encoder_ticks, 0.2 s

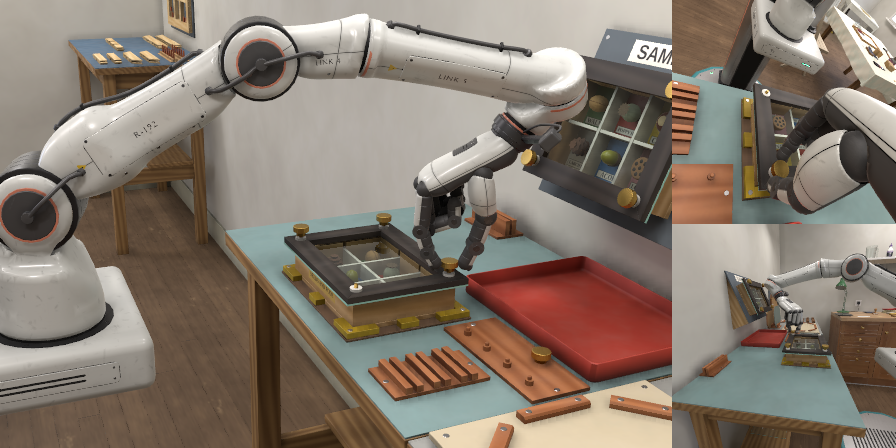R joints 15 51 50 -55 152 132, 621 -146 96, 0 -2 -100, -87 49 -1, 11, tips 19 44 177, 22 89 178, 9 64 89, -14 61 80, -31 60 72. Torso joints 469. Base. Camera 14 -1145 555, 37 87 -33, 92 -39 1
2223,2633,2612,1419,3781,3545,11,19,44,177,22,89,178,9,64,89,-14,61,80,-31,60,72,469,0,0,2048

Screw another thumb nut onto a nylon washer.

2179,2634,2614,1265,3819,3320,16,19,39,177,22,93,178,9,64,90,-14,61,81,-31,60,73,469,0,0,2048
